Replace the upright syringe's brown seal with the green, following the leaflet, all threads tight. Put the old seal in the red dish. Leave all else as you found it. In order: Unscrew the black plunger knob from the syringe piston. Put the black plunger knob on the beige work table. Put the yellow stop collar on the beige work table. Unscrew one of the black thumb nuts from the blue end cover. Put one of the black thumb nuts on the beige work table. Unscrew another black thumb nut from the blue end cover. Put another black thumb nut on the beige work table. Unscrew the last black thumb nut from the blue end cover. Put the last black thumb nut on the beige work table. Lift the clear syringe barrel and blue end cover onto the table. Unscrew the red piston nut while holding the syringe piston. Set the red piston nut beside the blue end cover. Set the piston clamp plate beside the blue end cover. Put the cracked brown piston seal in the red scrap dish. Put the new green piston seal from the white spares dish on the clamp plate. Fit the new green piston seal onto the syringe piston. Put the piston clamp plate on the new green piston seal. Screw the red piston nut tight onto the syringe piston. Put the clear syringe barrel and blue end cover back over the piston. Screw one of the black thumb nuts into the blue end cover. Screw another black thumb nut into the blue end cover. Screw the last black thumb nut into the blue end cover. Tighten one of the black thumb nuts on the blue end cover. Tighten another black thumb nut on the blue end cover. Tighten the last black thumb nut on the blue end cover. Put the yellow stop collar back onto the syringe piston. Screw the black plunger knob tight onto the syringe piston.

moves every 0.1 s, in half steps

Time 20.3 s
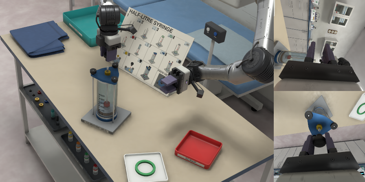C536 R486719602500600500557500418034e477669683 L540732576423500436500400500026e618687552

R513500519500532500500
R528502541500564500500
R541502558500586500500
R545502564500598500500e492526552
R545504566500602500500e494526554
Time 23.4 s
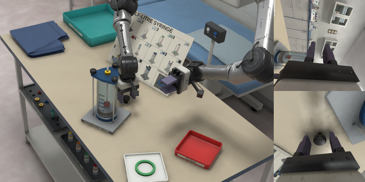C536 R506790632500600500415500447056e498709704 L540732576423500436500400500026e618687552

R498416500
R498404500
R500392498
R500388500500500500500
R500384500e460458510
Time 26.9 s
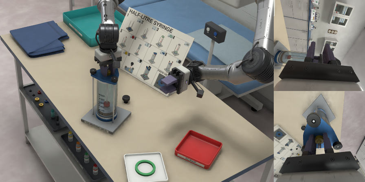C536 R486738602500600500415500447023e485685683 L540732576423500436500400500026e618687552

hold
hold
hold
R500482500
R500464500e488480503
R498450500
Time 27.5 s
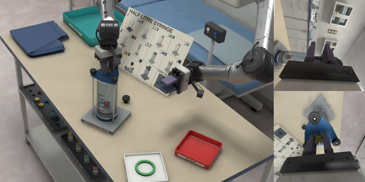C536 R486733602500600500415500447023e484684683 L540732576423500436500400500026e618687552

R502450500
R528448501
R556450502
R586470502
R606492502
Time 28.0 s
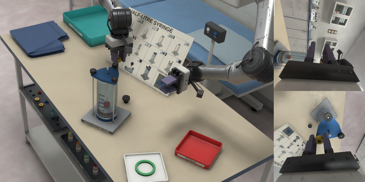C536 R499722602500600500415499447023e483681683 L540732576423500436500400500026e618687552

R614510501
R610520501500500500500
R598544502
R582568503
R556592502
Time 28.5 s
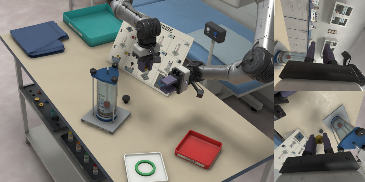C536 R524733603500600500415499447023e491690678 L540732576423500436500400500026e618687552

R530604501
R510610502e526536507
R504612500
R500612500
R500612500
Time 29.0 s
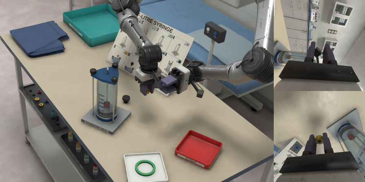C536 R527760603500600500415500448023e500700679 L540732576423500436500400500026e618687552

R498614500
R498612500
R498606500
R498598500
R500582500
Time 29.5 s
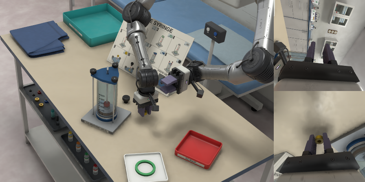C536 R526788603500600500415500448023e512709676 L540732576423500436500400500026e618687552

R500564500500500500521
R498534500
R498512500
hold
hold
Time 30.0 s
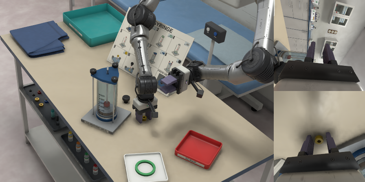C536 R526797603500600500415500448043e518710674 L540732576423500436500400500026e618687552

hold
hold
hold
R500472500
R500440498e459484518
R498414498e445476520
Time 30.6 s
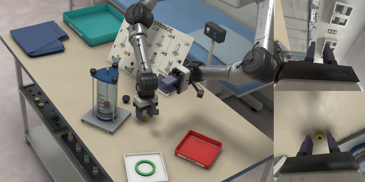C536 R526791603500600500415500448044e514709676 L540732576423500436500400500026e618687552

R498402500e447474518
R502392500500500500500e449472518
R500386500e452468512
R500382498e454464506
R500380500
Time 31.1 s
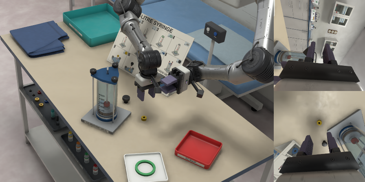C536 R526763603499600499415499447044e501701679 L540732576423500436500400500026e618687552

R498380498
R494382498
R480386491
R461396484
R433418473
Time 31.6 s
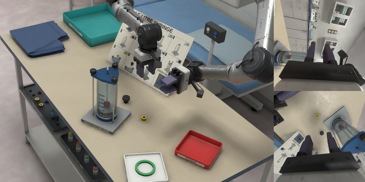C536 R524736602499600499415499447044e492691677 L540732576423500436500400500026e618687552

R410444464
R396472458
R396490458
R412500466
R435502475
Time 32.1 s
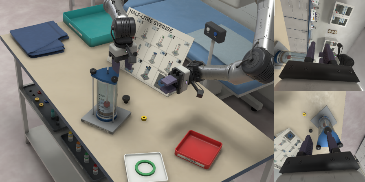C536 R498726591500600500415500447044e488681673 L540732576423500436500400500026e618687552

R465502485
hold
hold
hold
hold
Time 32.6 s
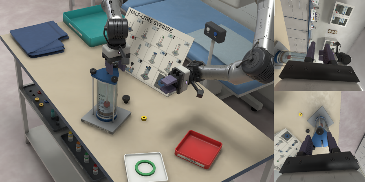C536 R494726590500600500415500447044e489680671 L540732576423500436500400500026e618687552

R498512498
R496524498
R498536498
R498542500
R500542500
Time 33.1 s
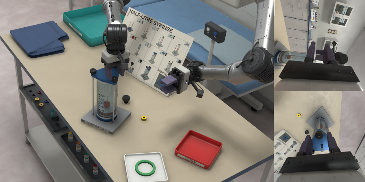C536 R493733589500600500415500447044e490682671 L540732576423500436500400500026e618687552

R500536500
R500520498
hold
hold
R500500502500500500469
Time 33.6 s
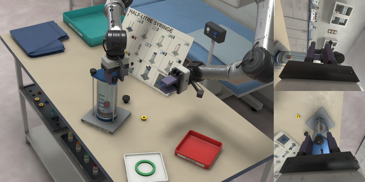C536 R493737589500600500415499447044e492684671 L540732576423500436500400500026e618687552

hold
hold
hold
hold
hold
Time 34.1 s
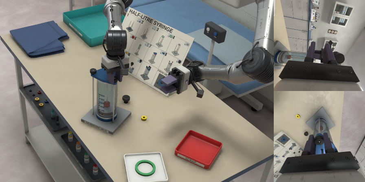C536 R493737589500600500415500447025e492684671 L540732576423500436500400500026e618687552

hold
hold
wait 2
R500500498500454500500e492484498
R500500498500410500500
R500500498500388500500
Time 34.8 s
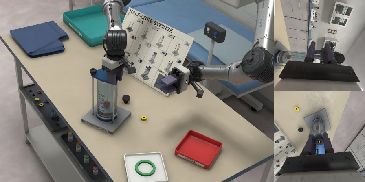C536 R493737589500600500443500418025e490682671 L540732576423500436500400500026e618687552

R500500498500394500510
R500500498500432500504
R502500500500472500500
R520500499
R536500498
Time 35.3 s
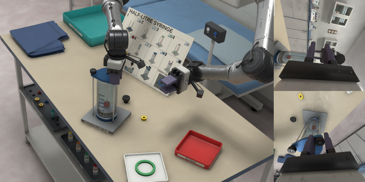C536 R495737589500600499481499402029e489680670 L540732576423500436500400500026e618687552

R530500493
R505500488
R460500498
R428498511
R437498517
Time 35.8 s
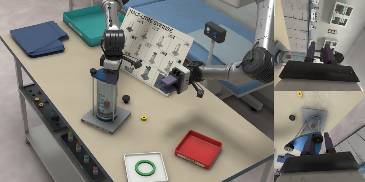C536 R491738589500600500481500402030e489679670 L540732576423500436500400500026e618687552

R481498515
R540500502
R572502489
R561502483
R517502485
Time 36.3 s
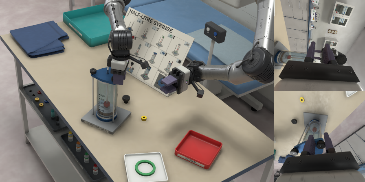C536 R498737588500600500481499402029e490681670 L540732576423500436500400500026e618687552

R460500498
R428498511
R439498517
R483498515e485492515
R540500502
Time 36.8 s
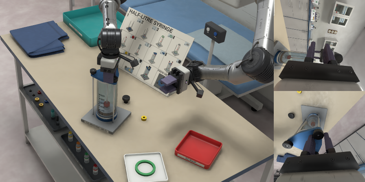C536 R489737591500600499480499402030e488679672 L540732576423500436500400500026e618687552

R572500489
R561500481
R519502485
R460500498
R428498511
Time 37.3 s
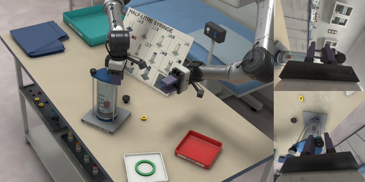C536 R493737589500600500481500402029e490679669 L540733576423500436500400500026e618687552

R437498517
R481498515
R538500502
R574502489
R563502483
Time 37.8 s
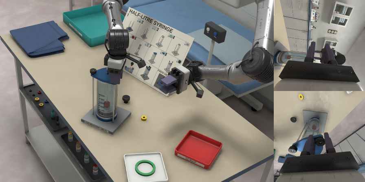C536 R497737589500600499481499402029e489680671 L540732576423500436500400500026e618687552

R519502485
R460500498
R426498511
R439498517
R481498515
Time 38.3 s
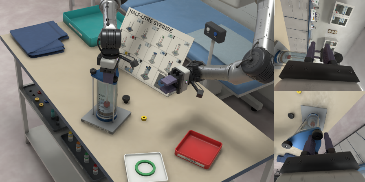C536 R488737590500600500481500402029e488679671 L540732576423500436500400500026e618687552

R540498502
R572500489
R561502483
R519502485
R460500496
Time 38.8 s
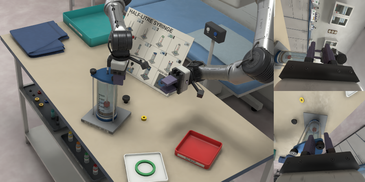C536 R497737588500600500481500402030e491680669 L540732576423500436500400500026e618687552

R428498509
R439498517
R481498515e485494517
R540500502
R572500489
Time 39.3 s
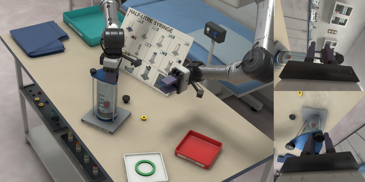C536 R493737590500600499481499402029e488679672 L540732576423500436500400500026e618687552

R559502483
R515502485
R458500498
R428498511
R441498517
